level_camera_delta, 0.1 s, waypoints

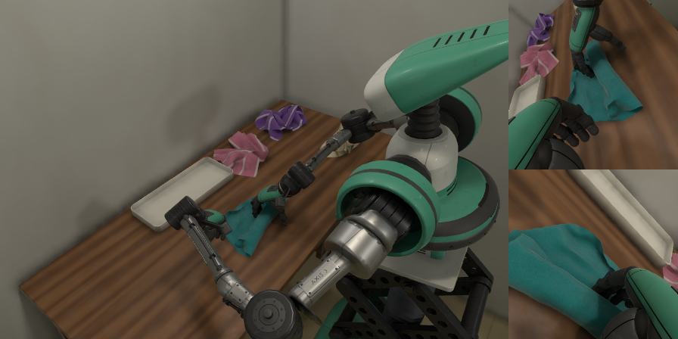R 17 911 897, 5 100 -2, -88 5 48, 87, tips 15 -4 125, 21 97 125, 4 97 125, -13 98 121, -28 97 106. L -138 837 731, -4 100 -4, -41 -5 -91, 51, tips 14 -14 124, 21 -79 125, 4 -80 126, -13 -80 122, -28 -82 109. Base. Camera 1708, -2 62 78, 100 4 0

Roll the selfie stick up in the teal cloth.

R500500500501500501499t500500500i500501500m500499500r500500500l500501500 L545499516497506501501t500501500i500500500m500500500r500500500l500500500 B499500500
